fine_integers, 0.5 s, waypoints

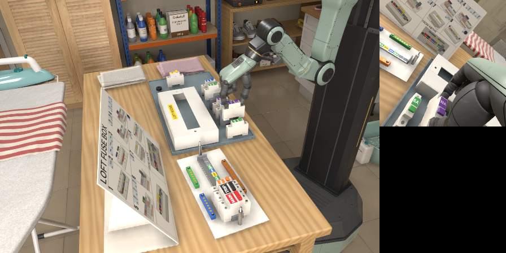R 510 -73 129, 1 0 -100, 92 -39 1, 22, tips 20 28 148, 20 85 150, 8 54 76, -13 51 68. Base. Camera 1196 627 735, -46 -66 -59, -80 60 -5
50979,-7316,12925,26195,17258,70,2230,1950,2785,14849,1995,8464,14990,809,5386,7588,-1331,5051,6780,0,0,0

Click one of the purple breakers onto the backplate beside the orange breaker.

57515,-1745,17696,25985,17637,21,730,2245,5750,13997,2461,5515,14090,808,5346,7619,-1329,5141,6740,1,2,4
